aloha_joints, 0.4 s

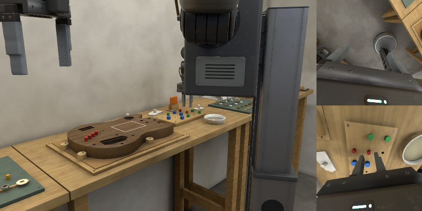R joints 93 102 -120 105 -64 -7 14, 229 -639 71, 0 0 -100, -98 21 0, 29. L joints 3 132 6 131 -65 36 140, 321 460 403, 0 0 -100, 0 -100 0, 110. Torso joints 834. Base. Camera 33 863 443, 23 -94 -24, -97 -23 -1
[0.049, 2.304, 0.098, 2.282, -1.131, 0.626, 2.445, 1.00, 1.624, 1.775, -2.096, 1.826, -1.112, -0.126, 0.240, 0.27, 0.834, 0.000, 0.000, 0.000]

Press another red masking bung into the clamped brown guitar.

[0.050, 2.304, 0.097, 2.283, -1.132, 0.626, 2.445, 1.00, 1.582, 1.721, -2.194, 1.783, -0.967, -0.123, 0.230, 0.27, 0.834, 0.000, 0.000, 0.000]
